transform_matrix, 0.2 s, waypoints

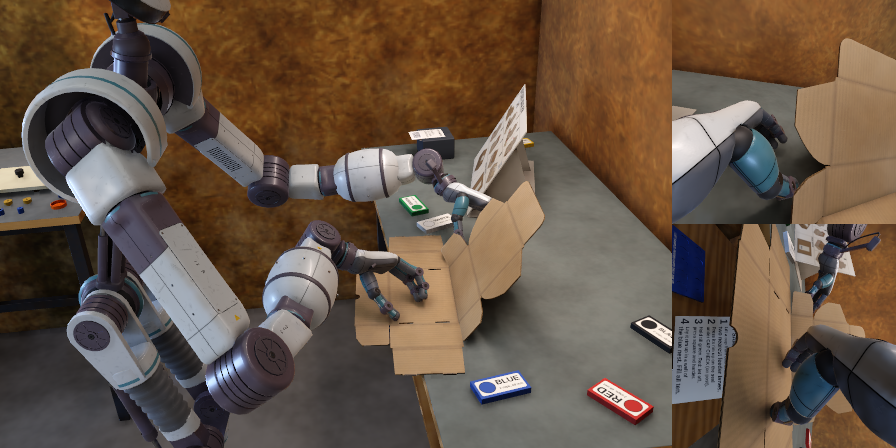R 578 -14 21, 53 -48 -70, 71 70 6, 67, tips 19 14 153, 27 101 154, 6 103 155. L 787 214 47, -3 -74 -67, -100 4 0, 64, tips 21 -16 153, 30 -101 155, 6 -101 155. Base. Camera 487 -1345 946, -4 88 -47, 100 0 -7
right matrix: -0.463 0.707 0.534 0.578 0.525 0.705 -0.477 -0.014 -0.714 0.060 -0.698 0.021; gripper: 0.067; thumb: 0.019 0.014 0.153; index: 0.027 0.101 0.154; middle: 0.006 0.103 0.155
left matrix: -0.030 -0.999 -0.029 0.787 -0.672 0.042 -0.739 0.214 0.740 -0.003 -0.673 0.047; gripper: 0.064; thumb: 0.021 -0.016 0.153; index: 0.030 -0.101 0.155; middle: 0.006 -0.101 0.155
base: 0.000 0.000 0.000

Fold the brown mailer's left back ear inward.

right matrix: -0.473 0.716 0.513 0.578 0.518 0.697 -0.495 -0.017 -0.713 0.032 -0.701 0.013; gripper: 0.069; thumb: 0.021 0.014 0.154; index: 0.030 0.102 0.154; middle: 0.006 0.102 0.155
left matrix: -0.029 -0.999 -0.028 0.756 -0.671 0.041 -0.740 0.211 0.741 -0.002 -0.672 0.054; gripper: 0.065; thumb: 0.021 -0.015 0.153; middle: 0.006 -0.101 0.154
base: 0.001 0.000 0.000
